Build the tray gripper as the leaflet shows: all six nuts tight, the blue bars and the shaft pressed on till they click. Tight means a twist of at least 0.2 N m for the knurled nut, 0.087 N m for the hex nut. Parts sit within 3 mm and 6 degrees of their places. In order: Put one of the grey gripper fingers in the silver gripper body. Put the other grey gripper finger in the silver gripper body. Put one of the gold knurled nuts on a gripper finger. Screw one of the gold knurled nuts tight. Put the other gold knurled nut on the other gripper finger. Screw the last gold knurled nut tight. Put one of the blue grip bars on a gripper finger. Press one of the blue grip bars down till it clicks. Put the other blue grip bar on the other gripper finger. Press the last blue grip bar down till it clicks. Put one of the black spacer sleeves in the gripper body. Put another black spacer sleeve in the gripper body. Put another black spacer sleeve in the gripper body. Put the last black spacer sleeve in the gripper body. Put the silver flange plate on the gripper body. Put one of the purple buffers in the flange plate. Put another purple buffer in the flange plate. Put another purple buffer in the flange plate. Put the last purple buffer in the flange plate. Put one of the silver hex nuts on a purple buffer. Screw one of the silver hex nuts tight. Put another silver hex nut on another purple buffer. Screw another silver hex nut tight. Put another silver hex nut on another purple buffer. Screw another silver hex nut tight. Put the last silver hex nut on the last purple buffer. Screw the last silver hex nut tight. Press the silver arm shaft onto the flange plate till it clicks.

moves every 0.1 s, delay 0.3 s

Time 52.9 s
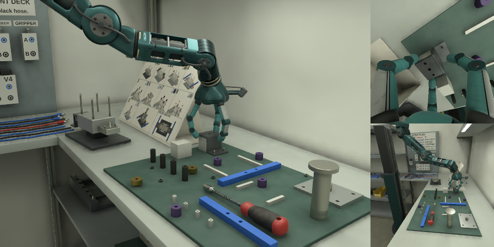C515 R519573505500600500457500410068t500459653i537521653m463521652e449497478

Ri495497500m499500500
Rt500499500i495497500
Ri495497500
Ri495497500
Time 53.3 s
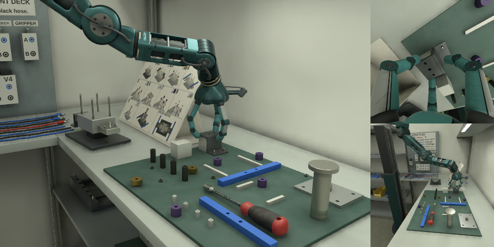C515 R519573505500600500457500410060t500462653i531518653m465520653e449497478

Ri495497500
Ri495497500
Ri495497500
Rt500502499i498499499m502499499
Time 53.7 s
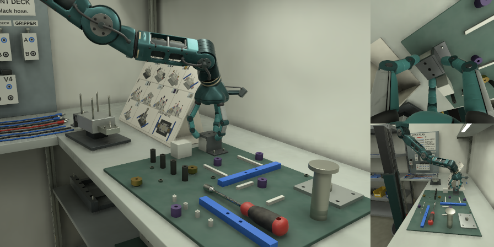C515 R519573505500600500457500410057t500461653i525515653m464521653e449497478

Rt500508498i492495496m509495498
Rt500514496i486492492m517490495
Rt500517495i482490490m521488493
Ri483490491
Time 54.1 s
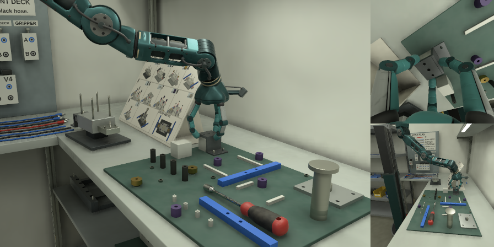C515 R520573505500600500457500410053t500461653i521512653m464521653e449497478

Ri485491492
hold
R500496500i486492493
R500488500
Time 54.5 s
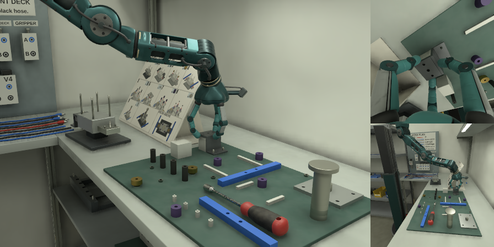C515 R519573505500600500457500410048t500464652i519511651m466519652e449497478

R500478500
R499469500
R500459500
R500450500
